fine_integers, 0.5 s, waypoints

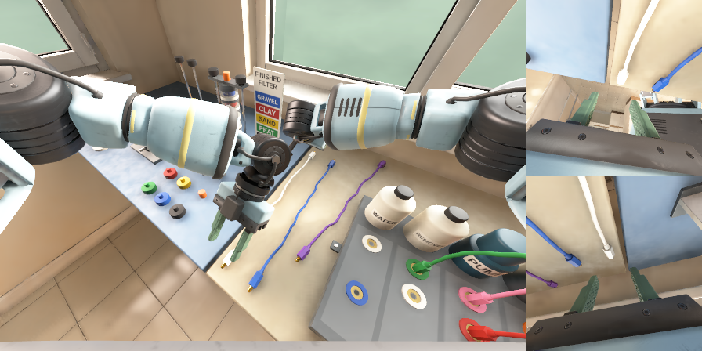R 705 -170 68, 55 -42 -73, 61 79 0, 56. L 365 81 66, -53 42 -74, -62 -78 0, 56. Base. Head 0 48. Camera 226 0 435, 67 0 -74, 0 -100 0
70514,-17025,6806,7762,22769,-3051,5624,36533,8076,6577,-25730,8973,10055,5625,0,0,0,13,8369

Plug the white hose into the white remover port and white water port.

70351,-16906,4787,7927,22807,-3150,3524,36506,7490,4617,-25601,9013,10045,3525,-16,20,-2,15,8352
